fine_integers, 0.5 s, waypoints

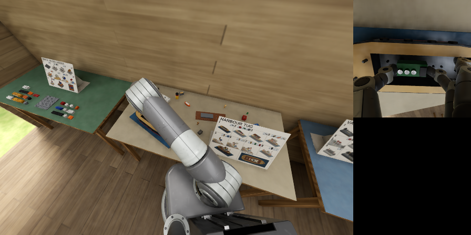R 625 294 67, 0 0 -100, -72 -70 0, 64, tips 0 -45 176, 30 101 174, 0 42 178, -30 100 175. Base. Camera 12 149 926, 57 -7 -82, -12 -99 0
62533,29379,6743,28910,-12218,2,6400,0,-4519,17566,3034,10067,17416,0,4211,17774,-3034,10001,17459,0,0,0

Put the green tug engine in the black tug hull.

62526,29327,5924,29025,-12063,12,5392,0,-4376,17516,3034,10020,17442,0,3955,17721,-3034,9982,17470,8,0,2
